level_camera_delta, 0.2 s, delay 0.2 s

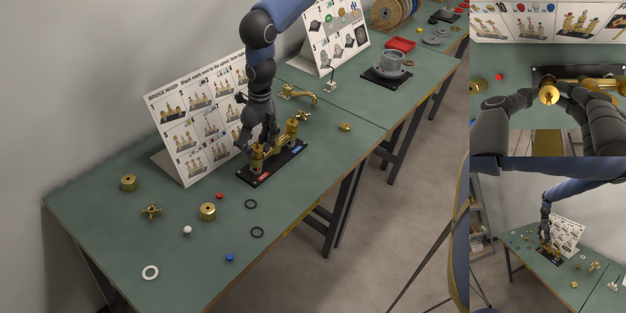R 62 734 813, -1 100 0, 75 1 66, 27, tips 0 -25 176, 15 24 178, -15 24 178. Camera 844, 0 69 73, 100 0 0

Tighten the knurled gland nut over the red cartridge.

R501500503500589500485t500520492i500485495m500486495
